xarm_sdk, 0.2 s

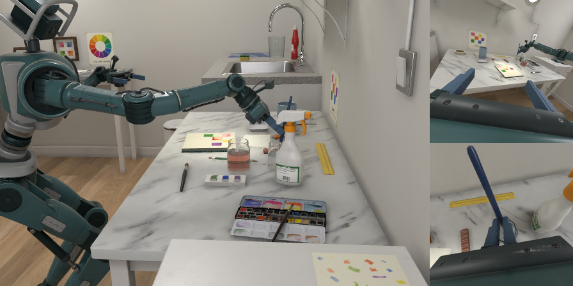R 699 -503 130, 63 -32 -71, -45 -89 0, 9. L 438 326 205, 55 -83 -7, -84 -55 1, 110. Base. Camera -7 -1590 507, 38 87 -31, 91 -41 -3
right.set_servo_cartesian([699.2, -502.9, 130.2, 179.7, -44.9, -26.6])
right.set_gripper_position(73)
left.set_servo_cartesian([438.0, 325.8, 205.5, 168.9, -85.9, -45.6])
left.set_gripper_position(850)
base.move(0.0, 0.0, 0.0)

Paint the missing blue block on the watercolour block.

right.set_servo_cartesian([699.2, -502.9, 170.2, 179.7, -44.9, -26.6])
right.set_gripper_position(0)
left.set_servo_cartesian([437.9, 325.9, 205.5, 169.0, -85.9, -45.7])
base.move(0.1, 0.0, 0.0)
